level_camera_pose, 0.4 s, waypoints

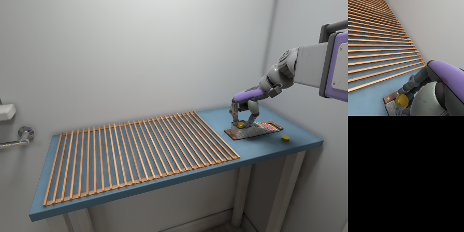R 214 335 608, 0 100 0, -78 0 63, 17, tips 13 32 122, 23 63 123, 7 63 124, -8 29 64, -17 31 56. Base. Camera 396, 0 45 89, 100 1 0
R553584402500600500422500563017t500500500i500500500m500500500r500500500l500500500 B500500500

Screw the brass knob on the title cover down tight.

R553584402500600500433500574002t502514495i499493499m499491497r499500499l501500501
